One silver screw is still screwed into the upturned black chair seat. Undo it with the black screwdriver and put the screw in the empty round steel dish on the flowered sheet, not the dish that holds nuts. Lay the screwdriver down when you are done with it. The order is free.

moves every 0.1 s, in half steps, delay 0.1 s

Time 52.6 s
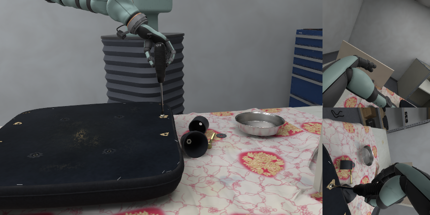C517 R500527455513587453596502529026t512520604i517558605m503559605e412467502 L605441539430530434431497572080t513510603i518411604m503411605e601458650

R490500495502404498500
R493500493502394498500
R497500492502390500500
R499500492500398500500
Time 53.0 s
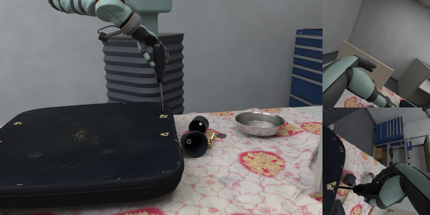C517 R499526454540587473556500583026t513520604i517558605m503559605e424476499 L605441539431530434431497572080t513510603i518411604m503411605e601458650

R500500496500422500500
R500496500500450502500
R500488502498476502500
R498482504498498502500
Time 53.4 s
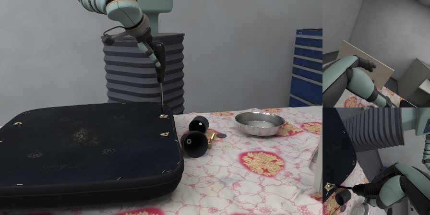C517 R499526454549587500501500600026t512520604i518558605m503559605e447473493 L606442539431530434431497572080t513510603i518411604m503411605e601458650

R497482506500522502500
R497486508500548500500e428520513
R501484510500578500500
R503482512500602500500
